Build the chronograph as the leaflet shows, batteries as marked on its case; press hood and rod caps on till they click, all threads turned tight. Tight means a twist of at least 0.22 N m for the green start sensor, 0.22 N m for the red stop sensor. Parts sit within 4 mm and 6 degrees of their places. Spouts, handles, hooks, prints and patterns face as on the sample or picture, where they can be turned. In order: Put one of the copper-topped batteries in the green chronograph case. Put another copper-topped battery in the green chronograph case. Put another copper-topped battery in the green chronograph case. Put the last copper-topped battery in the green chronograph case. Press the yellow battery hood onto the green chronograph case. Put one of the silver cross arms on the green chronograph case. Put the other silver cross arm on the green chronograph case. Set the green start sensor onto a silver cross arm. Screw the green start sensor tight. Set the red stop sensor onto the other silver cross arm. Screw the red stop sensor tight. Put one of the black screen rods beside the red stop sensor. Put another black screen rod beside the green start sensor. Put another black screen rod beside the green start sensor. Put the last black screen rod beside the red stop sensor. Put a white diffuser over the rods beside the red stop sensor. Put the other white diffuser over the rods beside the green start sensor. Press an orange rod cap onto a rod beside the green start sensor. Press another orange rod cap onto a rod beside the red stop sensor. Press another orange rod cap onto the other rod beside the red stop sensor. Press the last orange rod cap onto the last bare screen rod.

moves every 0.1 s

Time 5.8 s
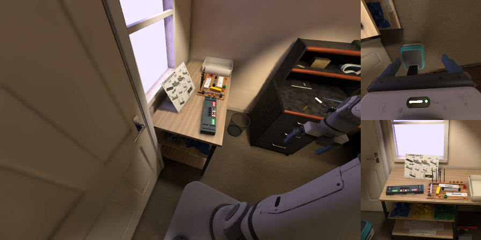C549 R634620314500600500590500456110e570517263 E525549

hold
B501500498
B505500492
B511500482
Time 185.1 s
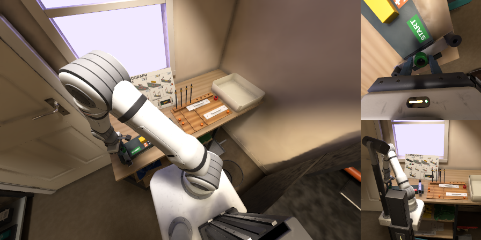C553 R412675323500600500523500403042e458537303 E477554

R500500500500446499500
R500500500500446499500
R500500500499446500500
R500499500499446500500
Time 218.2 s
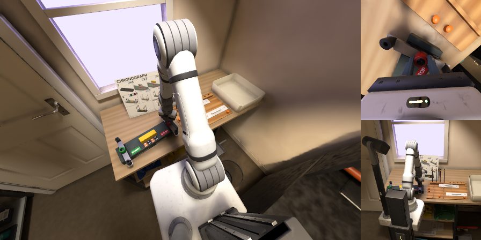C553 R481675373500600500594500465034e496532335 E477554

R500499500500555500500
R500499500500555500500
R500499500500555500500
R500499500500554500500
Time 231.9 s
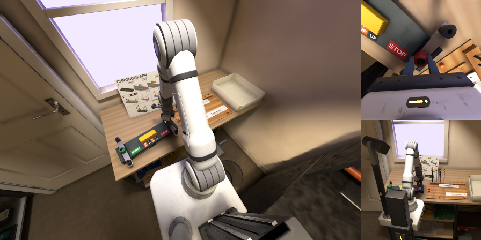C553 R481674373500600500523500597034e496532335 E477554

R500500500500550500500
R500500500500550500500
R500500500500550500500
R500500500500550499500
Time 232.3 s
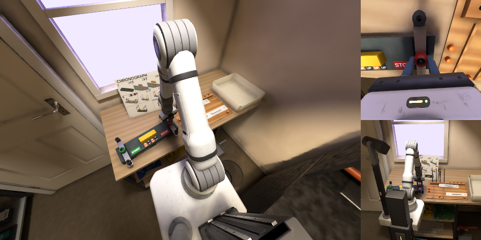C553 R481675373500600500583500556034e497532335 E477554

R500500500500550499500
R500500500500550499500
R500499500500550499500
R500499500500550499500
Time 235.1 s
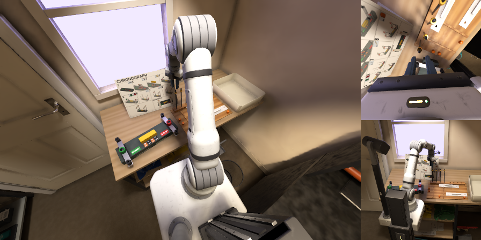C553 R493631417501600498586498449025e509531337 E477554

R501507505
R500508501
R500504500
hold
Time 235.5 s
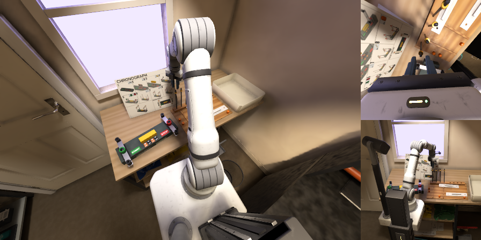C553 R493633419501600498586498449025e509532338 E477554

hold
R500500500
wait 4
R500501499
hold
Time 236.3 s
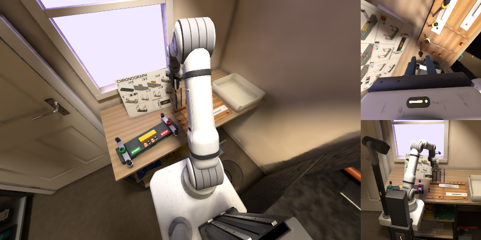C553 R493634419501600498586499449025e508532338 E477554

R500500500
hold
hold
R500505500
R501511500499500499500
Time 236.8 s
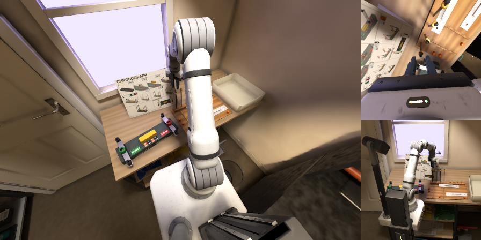C553 R493634419501600498586499449025e508532339 E477554

R501515500
R500516501499499500500
R500513500
R500510500500500500500
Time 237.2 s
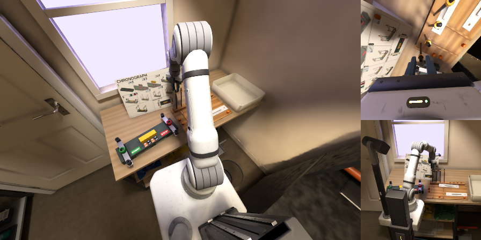C553 R493641419501600497586497450025e508535342 E477554

hold
R500502500
hold
R500500500500500500476
hold
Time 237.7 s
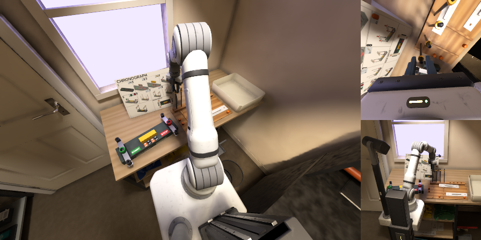C553 R493642419501600497586497449025e508536343 E477554

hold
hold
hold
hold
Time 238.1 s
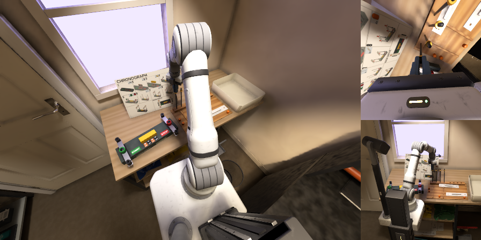C553 R493642419501600497586497449007e508536343 E477554

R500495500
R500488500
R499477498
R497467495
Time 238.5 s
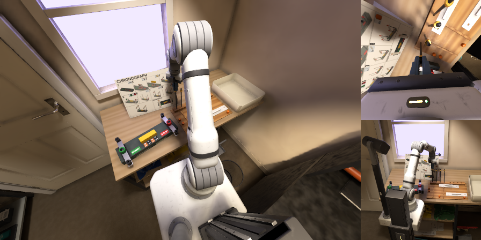C553 R493639419501600497586497449007e508534340 E477554

R490464488500501500500
R480470477501502500500
R472475469
R468476466501502501500
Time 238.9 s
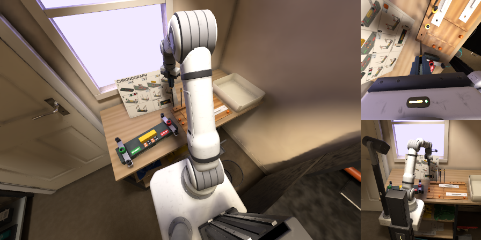C553 R485624410501600498585498448006e506526330 E477554

R469477466
R470478467500502501500
R475484472500502501500
R481494480
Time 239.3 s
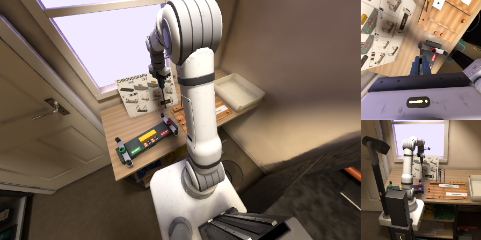C553 R473615397500600499584499445007e505521318 E477554

R489502488
R495508495500500500500
R499508499
R500505500
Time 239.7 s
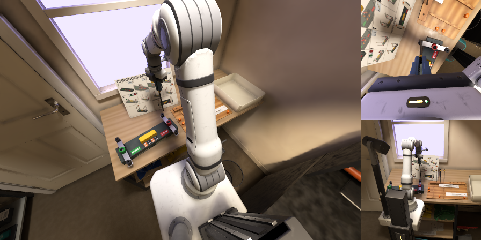C553 R469617393500600499583500445007e504520316 E477554

R500502500
hold
hold
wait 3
R498505498
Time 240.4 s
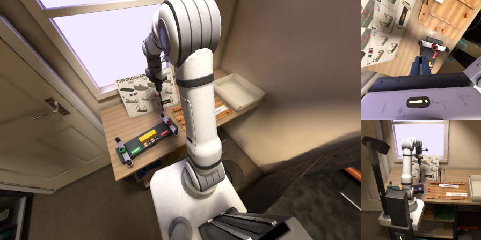C553 R469618393500600499584500445007e504520317 E477554

R496511496
R496513495
R497513496
R498512498
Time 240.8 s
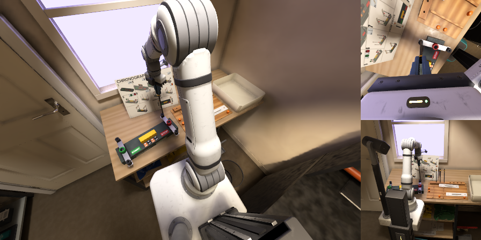C553 R468623392500600499584500445007e502521317 E477554

R499509500
R500507500
hold
hold
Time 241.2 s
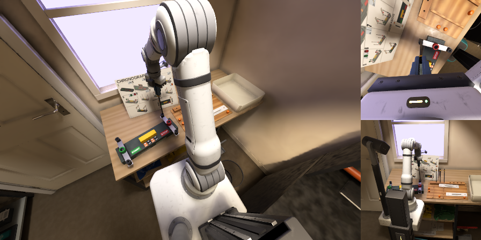C553 R467624392500600500584500445007e502521318 E477554

R500502500
R500496501
R502493504
R505491507
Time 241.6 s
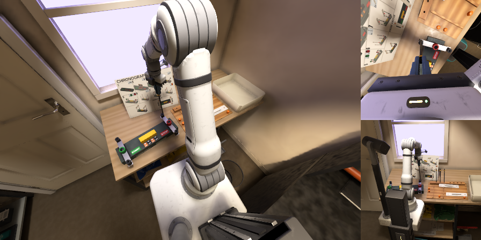C553 R468622393500600499584500445007e502521318 E477554

R506493507
R504496507
R502498504
R502499502
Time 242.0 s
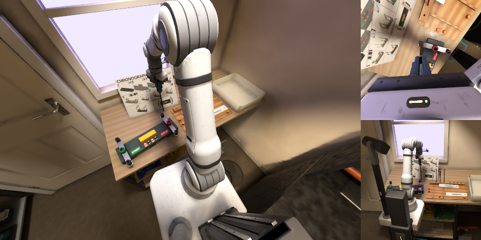C553 R470621395500600499584500445007e503521318 E477554

hold
hold
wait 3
R497502496500500501500
R494505491
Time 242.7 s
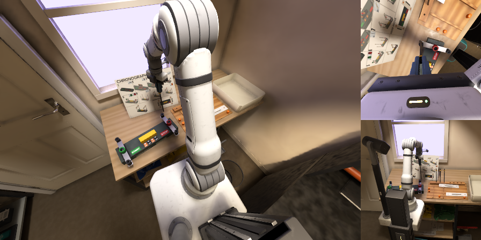C553 R469621394499600499583500445007e503521318 E477554

R493507489499500501500
R494508490499500502500
R497509494499500501500
R499508498
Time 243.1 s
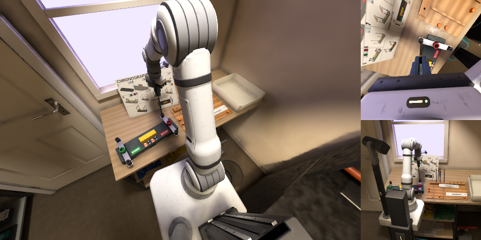C553 R467625391498600499583501445007e502521318 E477554

R499505499
R499502500499500501500
R500500500
hold
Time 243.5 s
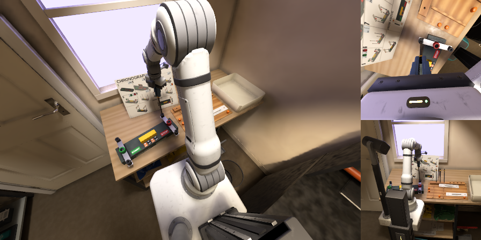C553 R467626391498600498583501445007e502521318 E477554

R500501499
R500506499
R500512499
R500514500
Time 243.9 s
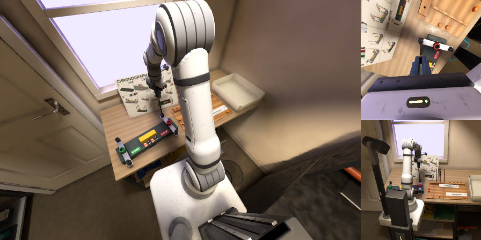C553 R467629390498600498583501445007e502522319 E477554

R500513500500500500514
R500510500
hold
R499501500
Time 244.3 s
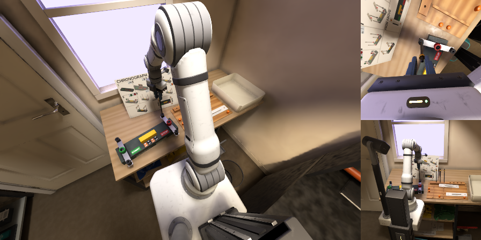C553 R467632390498600498583501445021e501523321 E477554

R500498499
R500492500
R501484501500500500504
R505475504
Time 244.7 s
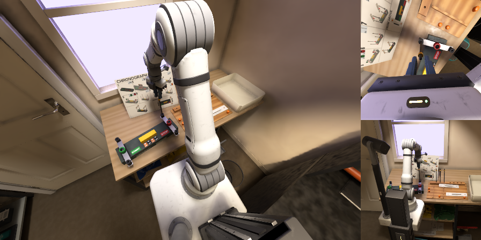C553 R467628391498600498583501445024e502522319 E477554

R510469510
R521473520
R530483529500499499500
R535497534500498499500
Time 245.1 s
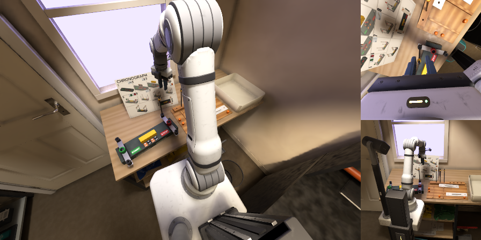C553 R475618399498600498584501445025e505521320 E477554

R536509535500498499500
R537515535500498498500
R536516534
R535516533500499499500
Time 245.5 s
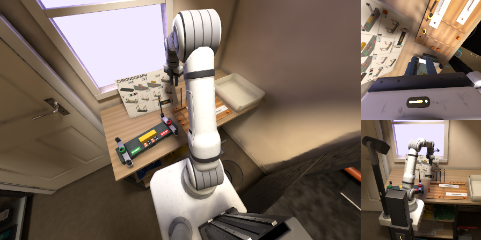C553 R493624415500600498585499448025e509527331 E477554

R533516531500499499500
R525517524
R515517515
R507513507
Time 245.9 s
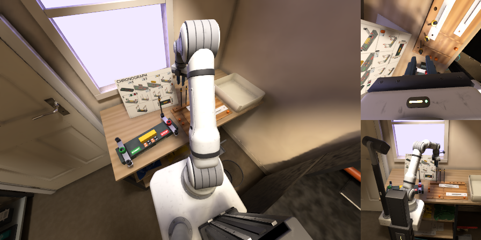C553 R503631424501600497586498448025e512534341 E477554

R503510502
R501506500
R500503499500499500500
hold
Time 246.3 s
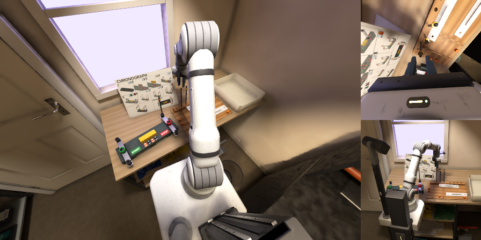C553 R503634424501600497586498449025e513535342 E477554

R500501500
hold
R500500500
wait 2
R500505500500500499500
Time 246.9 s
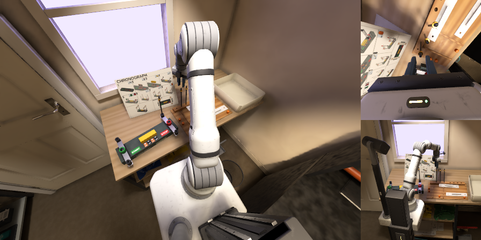C553 R503634424501600497586498449025e513535343 E477554

R500511500
R500515500
R500516500
R500513500
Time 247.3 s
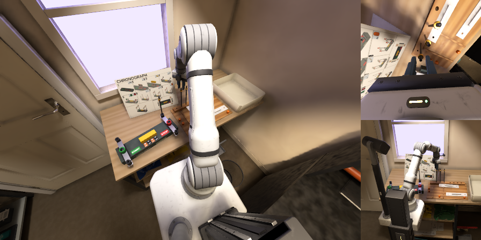C553 R503640424501600497586497449025e512537345 E477554

R500510500
R500505499
hold
R500500500
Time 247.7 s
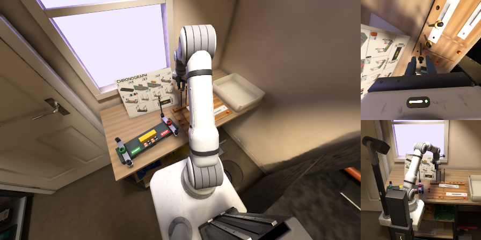C553 R503642424502600497586497449025e512538346 E477554

R500500500500500500476
hold
hold
hold
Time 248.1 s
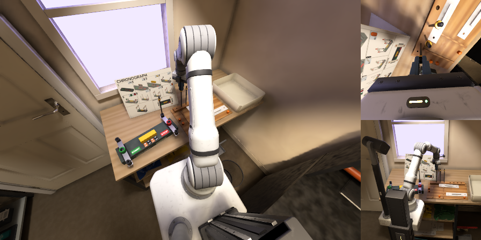C553 R503642424502600497586497449007e512538346 E477554

hold
hold
R500498500
R500492500
R500483500
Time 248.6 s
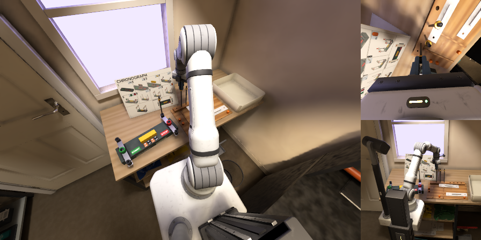C553 R503640424502600497586497449006e512537345 E477554

R497473498
R492468495
R479475489
R466485482500499500500
